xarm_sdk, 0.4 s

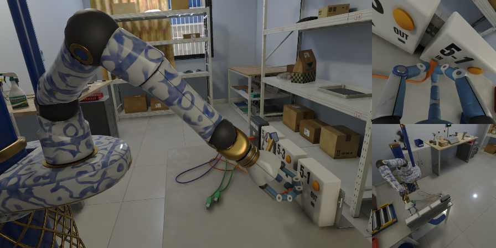R 681 -172 853, 73 -3 -68, 4 -100 8, 6, tips 0 -18 145, 4 6 144, -5 6 143. Base. Camera 409 -656 1224, 2 95 -32, 100 -5 -8
arm.set_servo_cartesian([680.8, -171.9, 853.0, 173.0, -46.6, 7.1])
arm.set_gripper_position(38)
arm.move_thumb(0.0, -17.9, 145.3)
arm.move_index(3.9, 6.5, 143.9)
arm.move_middle(-5.4, 6.1, 142.6)
base.move(0.0, 0.0, 0.0)

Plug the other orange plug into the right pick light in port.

arm.set_servo_cartesian([689.4, -171.8, 851.7, 173.0, -47.1, 7.1])
arm.set_gripper_position(194)
arm.move_thumb(0.0, 13.3, 124.2)
arm.move_index(-27.3, -15.7, 110.5)
arm.move_middle(24.6, -14.1, 112.2)
base.move(0.4, 0.0, 0.0)
